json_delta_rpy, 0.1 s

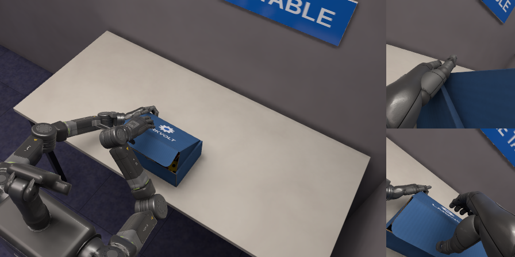R 519 48 1053, 26 0 -97, 96 2 26, 77, tips 15 1 125, 21 94 125, 4 93 125, -12 92 122, -27 93 108. L 692 109 881, 15 -93 -34, -96 -6 -27, 0, tips 64 -95 80, 23 -80 105, 4 -84 111, -13 -78 106, -32 -69 91. Base. Camera -141 -565 2297, 52 29 -81, 54 -84 4

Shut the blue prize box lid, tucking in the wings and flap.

{"right": {"position": {"x": 4.1, "y": 0.7, "z": 0.8}, "rotation": {"roll": -0.1, "pitch": 0.2, "yaw": 0.1}, "grip": 0.71, "index": {"index_x": 0.0, "index_y": -1.2, "index_z": 0.1}, "middle": {"middle_x": -0.5, "middle_y": -1.2, "middle_z": 0.0}}}
